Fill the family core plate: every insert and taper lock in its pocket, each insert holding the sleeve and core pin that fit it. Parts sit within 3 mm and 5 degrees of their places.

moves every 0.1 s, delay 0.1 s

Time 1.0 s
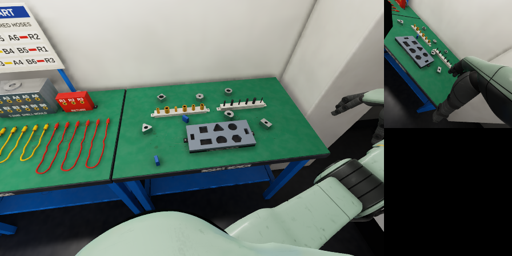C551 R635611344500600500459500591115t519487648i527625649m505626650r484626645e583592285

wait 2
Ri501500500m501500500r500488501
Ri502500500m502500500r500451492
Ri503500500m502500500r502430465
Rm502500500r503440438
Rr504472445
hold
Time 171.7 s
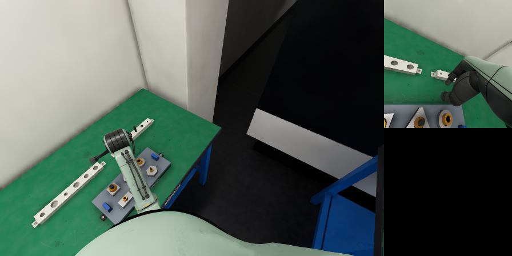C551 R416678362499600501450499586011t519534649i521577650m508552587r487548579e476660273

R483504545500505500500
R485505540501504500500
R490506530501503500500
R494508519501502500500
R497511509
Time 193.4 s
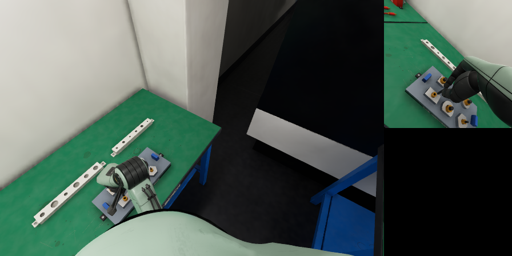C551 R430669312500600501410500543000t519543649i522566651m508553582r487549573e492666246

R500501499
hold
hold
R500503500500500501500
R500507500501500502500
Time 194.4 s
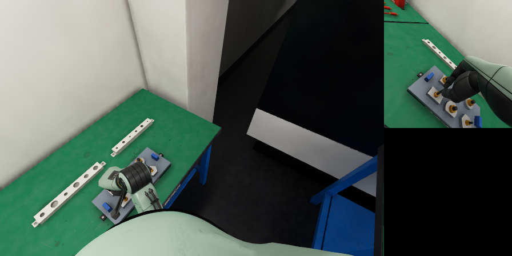C551 R429673311498600501409498542000t519543649i522566651m508553582r487549573e495667242

hold
R500501501
R500502501
R500502500
R500503500
R500504500
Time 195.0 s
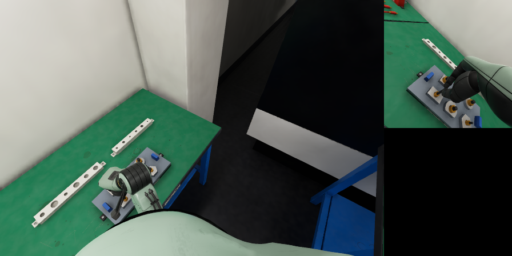C551 R429674311498600502409497542000t519543649i522566651m508553582r487549573e495667241

R500505500
R500508500
R500511500
R500513500
R500513500
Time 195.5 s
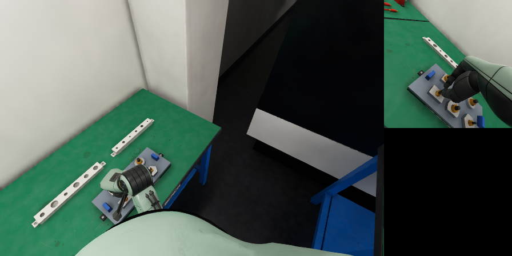C551 R429678311498600502409498542000t519543649i522566651m508553582r487549573e496666239

R500513500
R500512500
R500508500
R500504500
hold
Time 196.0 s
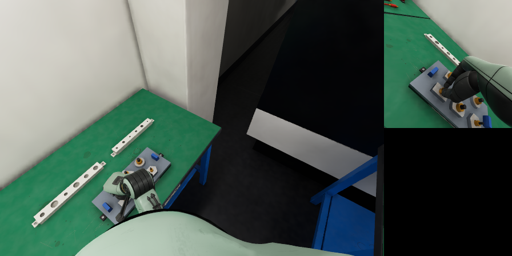C551 R429684311498600502409498542000t519543649i522566651m508553582r487549573e498666236

hold
hold
R500500500t501502499i500497499
R500501500t501500500i500499500
Rt500499500i500501500
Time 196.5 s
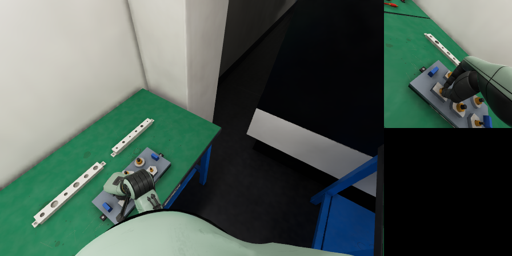C551 R429685311498600502409497542000t519542649i522566651m508553582r487549573e498666235

Ri500501500
Rt500499500i500501500
R500498500t500499500i500502500
R500490500t500495500i499505500
R502481501500501500500t500492500i499509499m500500504r500499503
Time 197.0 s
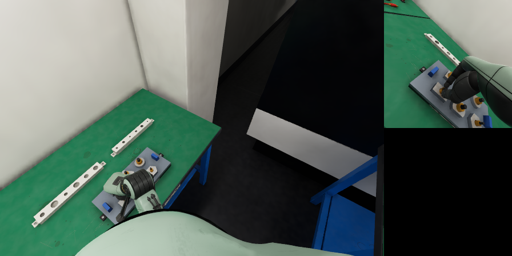C551 R429684311498600502409498542000t519541649i522568651m508553582r487549573e498666235

R508479507500505500500t500490500i498512499m500500503r500499505
R515481513499510500500t500489500i498512499r500499506
R522483519499514500500t500489500i499511500m500500503
R527484523499517499500t500489500i499510500
R529486525499518499500t500489500i499511500
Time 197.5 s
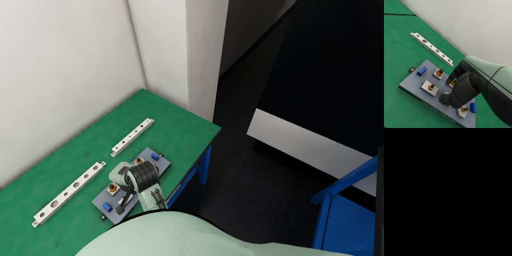C551 R437673318498600501418497557023t519526649i520584650m508552586r487548579e496666240

R529487525499519499500t501490500i500510500m499500502
R529488525499519499500t500494500m499500502r500500501
R528488525500518499500t500499500
R527489523500518498500m500500501
R525490521500516498500
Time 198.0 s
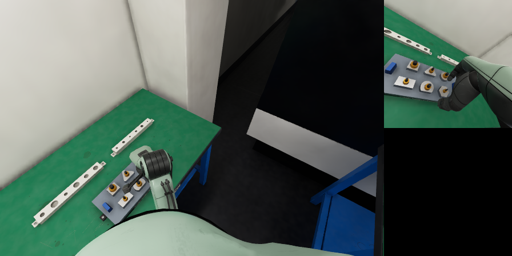C551 R453666331498600500443499582039t519516649i520596650m507552589r487548580e493666247

R519493516500512499500
R512495510500508499500
R506498505500504499500
hold
hold
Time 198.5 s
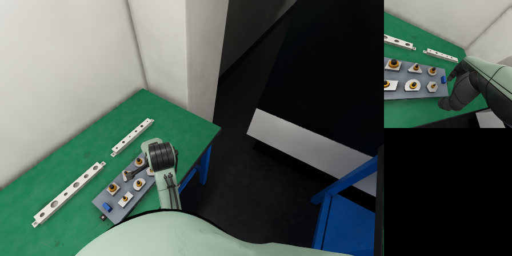C551 R461663338499600500458500591038t519516649i520596650m508552590r487548580e492666252

hold
hold
hold
hold
hold
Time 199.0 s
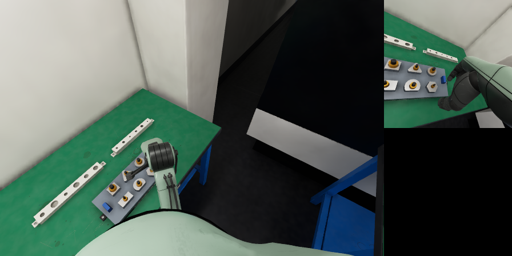C551 R461663338500600500458500591038t519516649i520596650m508552590r487548580e492666253

hold
hold
hold
hold
hold
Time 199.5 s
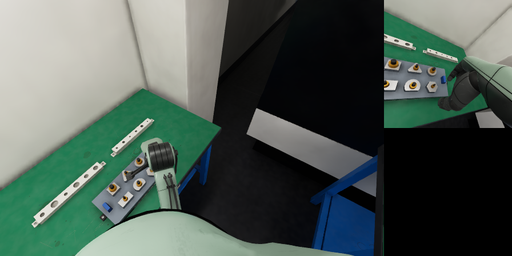C551 R461663338500600500458500591038t519516649i520596650m508552590r487548580e492666253

done
